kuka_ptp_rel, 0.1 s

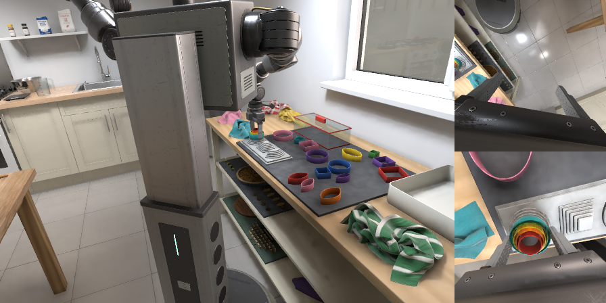R joints 77 -7 -114 50 -65 4 17, 569 -23 74, -1 1 -100, -73 -68 0, 75. L joints -7 132 11 112 -73 38 125, 380 507 499, 0 0 -100, 0 100 0, 110. Torso joints 849. Base. Camera -730 -452 589, 83 38 -40, 39 -92 -8

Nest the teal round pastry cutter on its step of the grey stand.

R: PTP_REL {A1 -0.13, A2 -0.10, A3 -0.09, A4 -0.25, A5 0.10, A6 0.03, A7 -0.10}
R: GRIP(69.1)
